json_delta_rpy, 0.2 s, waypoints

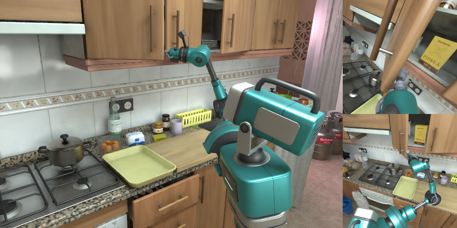R 245 -489 601, 92 -38 9, -35 -69 64, 40. Camera 321 641 679, -11 -95 -30, -99 12 1

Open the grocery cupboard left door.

{"arm": {"position": {"x": 14.5, "y": 42.8, "z": 1.0}, "rotation": {"roll": 0.0, "pitch": 0.0, "yaw": 0.7}}}
